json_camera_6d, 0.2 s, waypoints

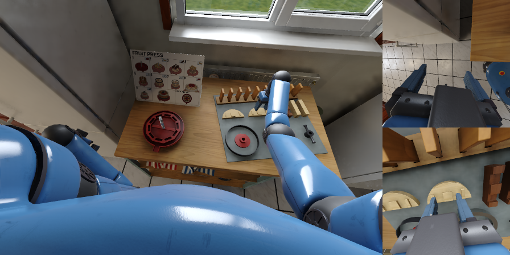R 415 -117 881, 0 48 88, 100 -8 4, 47. L -476 71 663, -30 20 93, 87 46 18, 94. Base. Camera 785, 0 -48 -88
{"right": {"position": [0.415, -0.117, 0.881], "rotation": [-0.090, -0.875, 0.475, 0.996, -0.079, 0.044], "gripper": 0.047}, "left": {"position": [-0.476, 0.071, 0.663], "rotation": [0.397, -0.864, 0.311, 0.867, 0.464, 0.181], "gripper": 0.094}, "base": [0.000, 0.000, 0.000]}

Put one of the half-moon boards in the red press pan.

{"right": {"position": [0.419, -0.118, 0.882], "rotation": [-0.088, -0.877, 0.473, 0.996, -0.078, 0.039], "gripper": 0.046}, "left": {"position": [-0.476, 0.071, 0.663], "rotation": [0.397, -0.864, 0.311, 0.867, 0.464, 0.181], "gripper": 0.094}, "base": [0.000, 0.000, 0.000]}
